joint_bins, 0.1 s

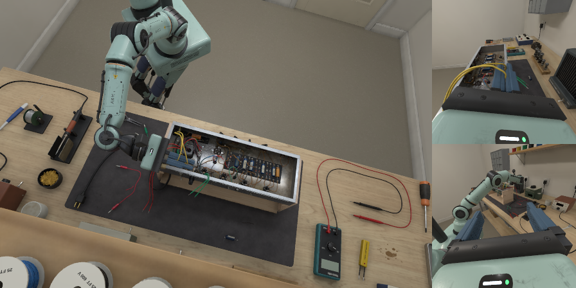R joints 43 13 45 94 54 92 66, 319 -81 333, -20 98 -7, 97 20 9, 94. L joints 20 37 -41 59 -69 78 -88, 184 739 231, -70 71 -12, 71 65 -27, 5. Torso joints 298. Camera 316 930 906, -31 -28 -91, -85 52 13

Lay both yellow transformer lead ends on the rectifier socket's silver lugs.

128 128 128 128 128 128 128 255 128 129 127 127 128 130 137 0 128
